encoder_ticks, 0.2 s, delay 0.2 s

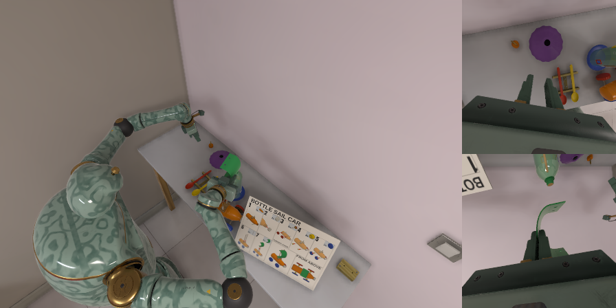R joints 106 43 -90 124 54 -66 90, 556 -61 368, 81 44 -38, -48 88 -1, 3. L joints 88 52 -71 81 110 -101 -137, 602 351 223, 27 -7 -96, -26 -96 0, 24. Torso joints 323. Base. Camera 212 -558 1230, 36 54 -76, 83 -56 0
3250,2535,1021,3458,2658,1296,3073,3,3050,2640,1237,2968,3302,897,490,24,323,0,0,2048

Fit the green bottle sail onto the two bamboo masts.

3250,2534,1021,3456,2658,1297,3072,5,3050,2639,1237,2966,3302,898,489,24,323,-20,7,2011
